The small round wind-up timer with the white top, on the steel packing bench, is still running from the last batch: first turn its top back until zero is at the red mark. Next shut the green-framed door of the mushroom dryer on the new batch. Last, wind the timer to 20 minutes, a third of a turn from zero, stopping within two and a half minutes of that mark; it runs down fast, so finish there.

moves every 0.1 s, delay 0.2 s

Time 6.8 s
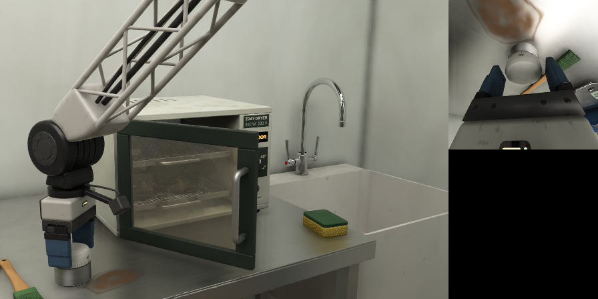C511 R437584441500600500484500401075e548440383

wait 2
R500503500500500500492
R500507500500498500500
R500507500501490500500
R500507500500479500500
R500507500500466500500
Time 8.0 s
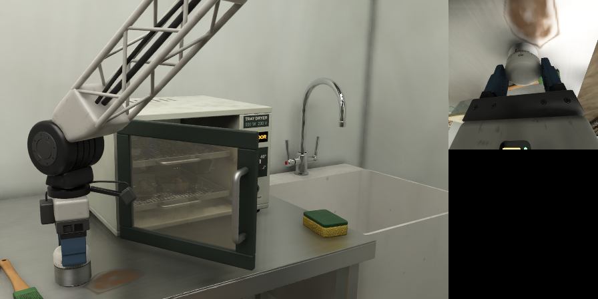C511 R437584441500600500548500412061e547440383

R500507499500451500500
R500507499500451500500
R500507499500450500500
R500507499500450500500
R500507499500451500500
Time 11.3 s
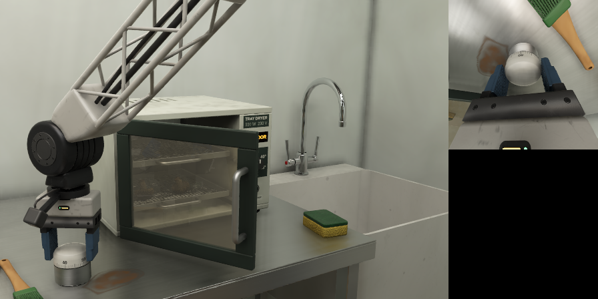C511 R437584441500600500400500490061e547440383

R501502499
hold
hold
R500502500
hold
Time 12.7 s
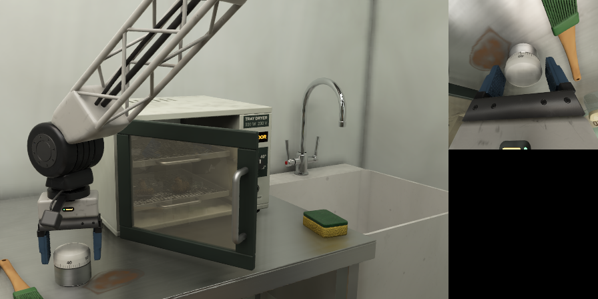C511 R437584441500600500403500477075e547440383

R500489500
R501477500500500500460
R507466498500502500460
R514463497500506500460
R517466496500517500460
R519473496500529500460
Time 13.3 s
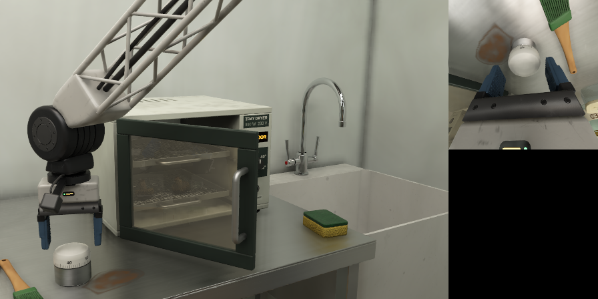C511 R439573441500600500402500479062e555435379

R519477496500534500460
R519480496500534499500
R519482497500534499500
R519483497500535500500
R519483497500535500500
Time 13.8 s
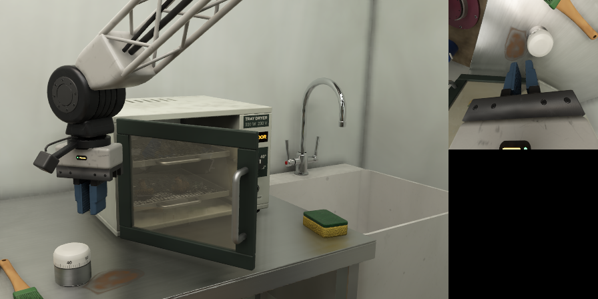C511 R449560439500600500406500533000e568430373

R519485497500534500500
R519485497500534500500
R518486497500534500500
R519487498500534500500
R520488498499535500500
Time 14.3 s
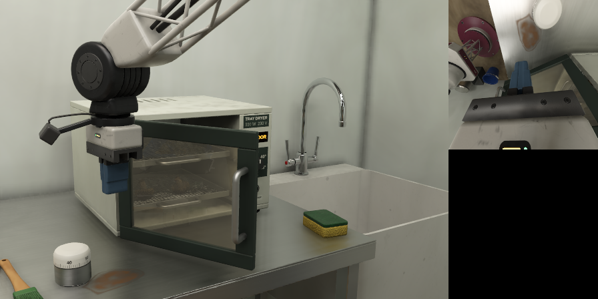C511 R458552437500600500439499580000e578427369

R521488498499535500500
R521488498500534499500
R521489499500534499500
R522489499500534500500
R523490499500534500500
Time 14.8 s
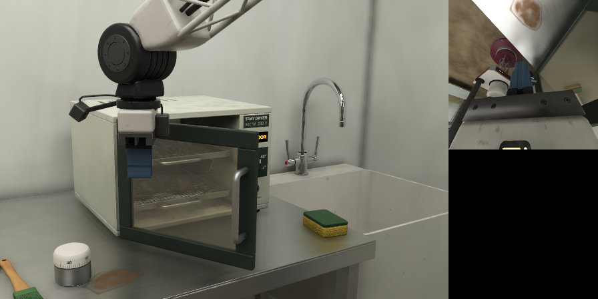C511 R469545436500600500500500600000e588425363

R524490500500535500500
R526492501500535500500
R528492502500534500500
R531493504500530499500
R533493506500524500500
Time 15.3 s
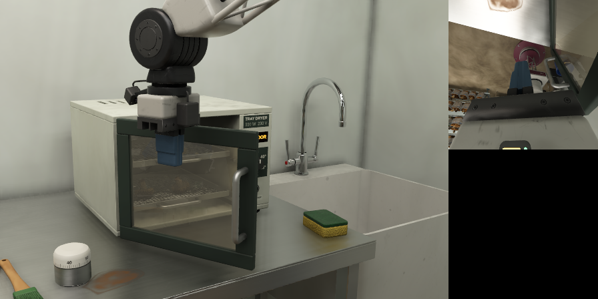C511 R482540436500600500560500580000e600423357

R534496508500514500500
R532497509
R522498508
R512499505
R505500503
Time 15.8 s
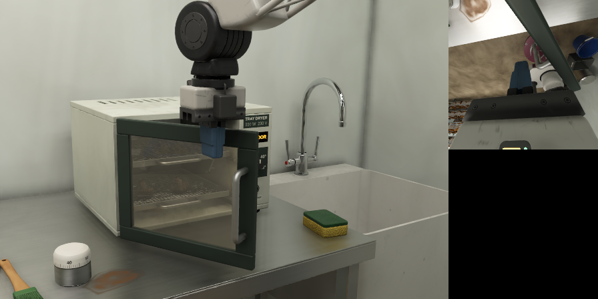C511 R499537440500600500585500553000e610423350

hold
R500500500
hold
hold
R504500509
R509499518
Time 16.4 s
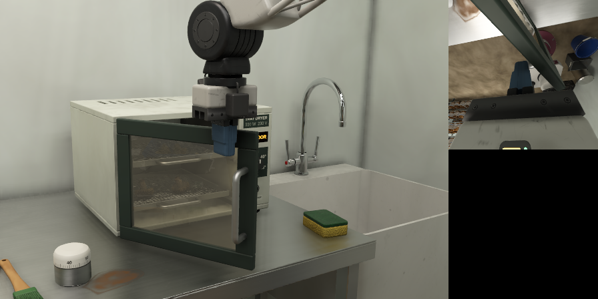C511 R503537442500600500584500554000e611423349

R513499523
R514500526
R515500531
R515500535
R513500540
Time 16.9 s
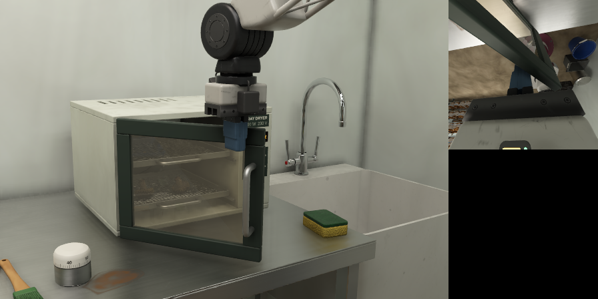C511 R509537455500600500584500554000e608423351

R511500544
R508500546
R505501547
R501500547
R497500546
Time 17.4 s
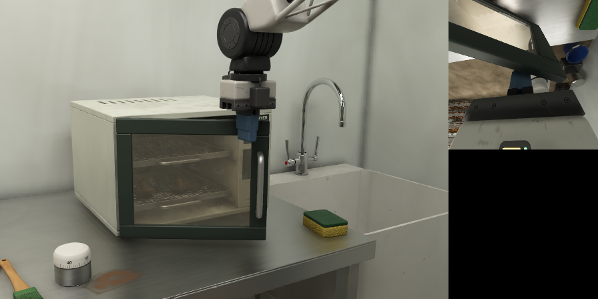C511 R514537478500600500584500554000e599424363

R494500543
R492500540
R492500534
R491500528
R491500523
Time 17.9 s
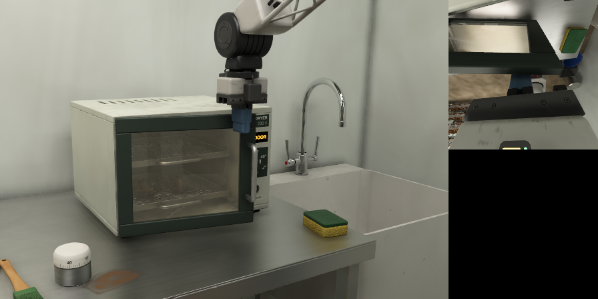C511 R511537501500600500584500554000e590426380

R492501519
R493500516
R494500513
R495500510
R497500507
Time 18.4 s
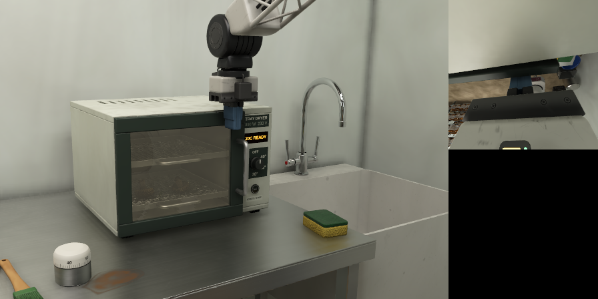C511 R507537509500600500584500554000e585428387

hold
hold
R500500495
R501500484
R497502466
R491503453499500500540
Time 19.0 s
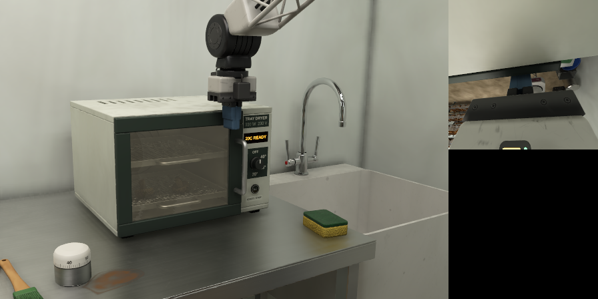C511 R507537508500600501584500554000e585428387

R481503448500500500540
R472504448500500500540
R464505452500500500540
R459506456499500500540
R454507460499499500540
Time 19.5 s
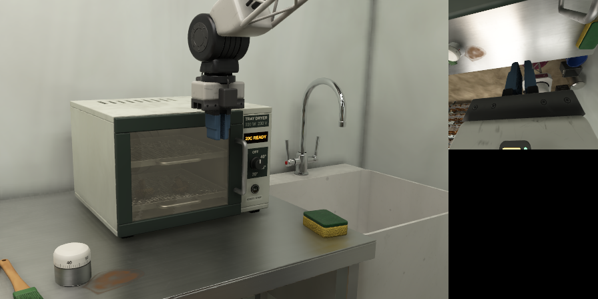C511 R497538483500600501584500554016e590426374

R451509464499499500538
R450512467e478501506
R449515470
R449519472
R449523473
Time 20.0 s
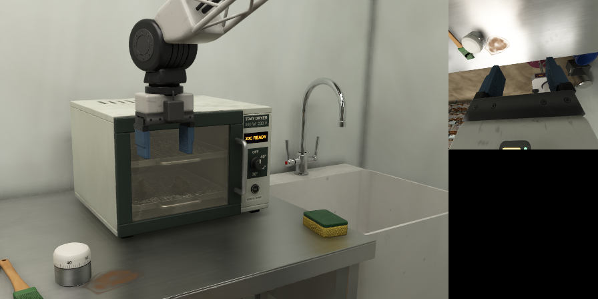C511 R472543463501600500584500554076e583426373

R451527474500499501500
R454532475
R459535476
R464538478
R474535483
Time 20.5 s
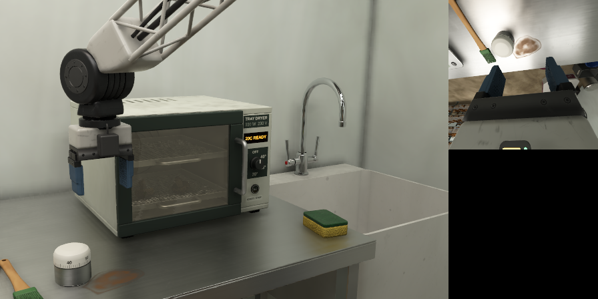C511 R447557448500600500584500555076e566431377

R484529488
R492518494
R497511498
hold
hold
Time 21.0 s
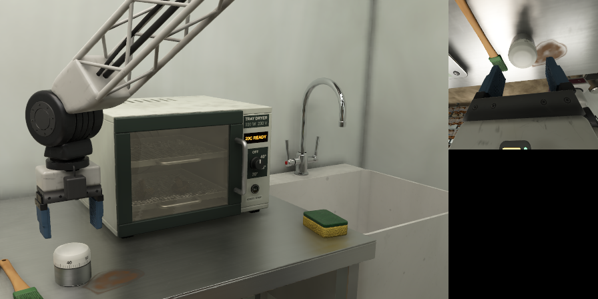C511 R437572441500600500584500555076e553436380

R500500500
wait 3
R500513501
R500526501
R500528500
R500520500
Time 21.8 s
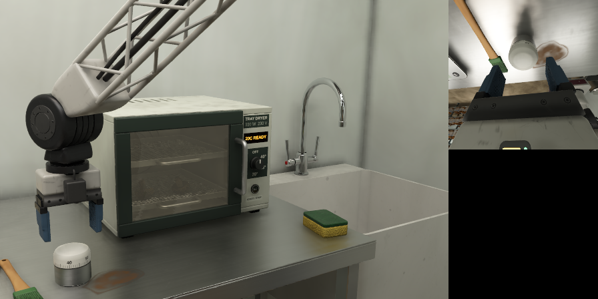C511 R437575441500600500583500555076e552437381

R500510500
R500503500
hold
R500500500500500500479
hold
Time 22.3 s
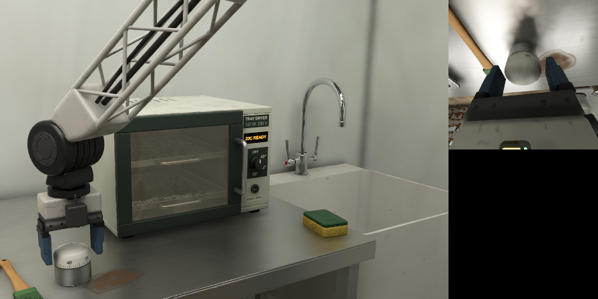C511 R437584441500600500583500555076e547440383

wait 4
R500502500
R500506500500500500492
R500508500500506500500
R500508500500515500500
R500508500500527500500
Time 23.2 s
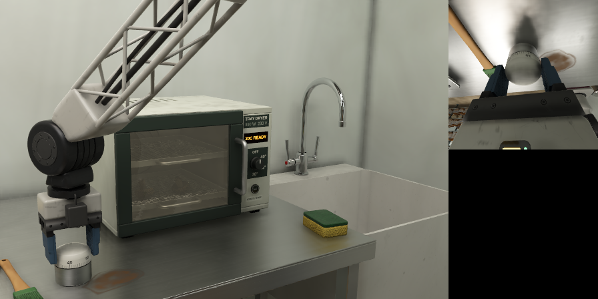C511 R437584442500600500584500554061e547440383

R500508500500540500500
R500508500500547500500
R500508500500549500500
R500508500500549500500
R500508500500549500500
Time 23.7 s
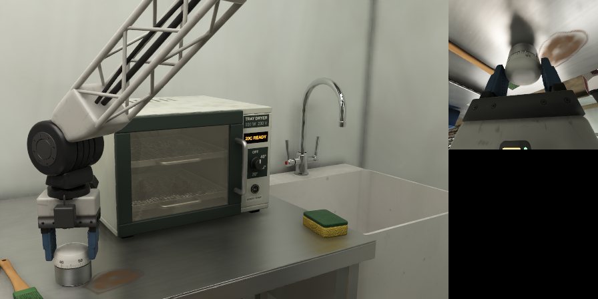C511 R437584442500600500600500502061e547440383

R500508500500550500500
R500508500500550500500
R499508500500549500500
R499508500500549500500
R499507500501544500500
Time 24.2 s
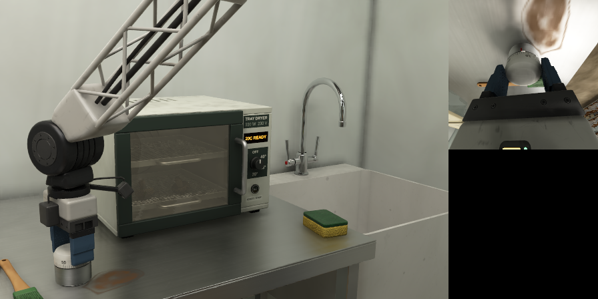C511 R437584442500600500563500422061e547440383

R500507500501535500500
R500506500500522500500
R500503501500510500500
R500502501
hold
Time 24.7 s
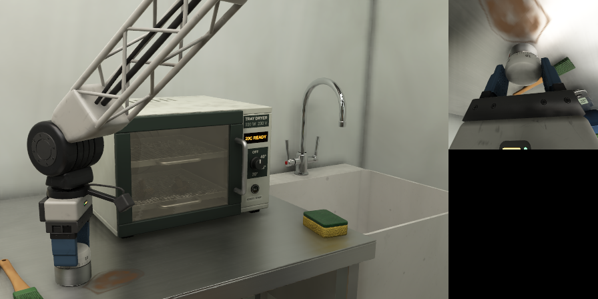C511 R437584441500600500499500400061e547440383

R500502500
hold
hold
R500502500500500500514
hold
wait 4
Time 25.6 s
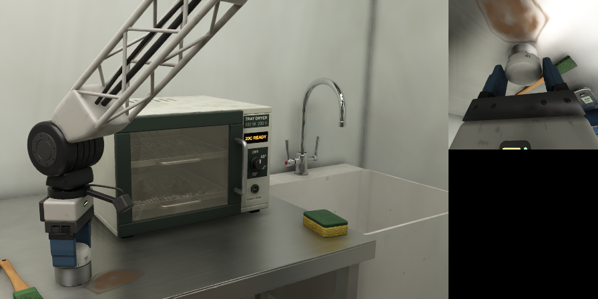C511 R437584441500600500497500400075e547440383

R499495500
R500486500
R499473500
R498462499
R495456497
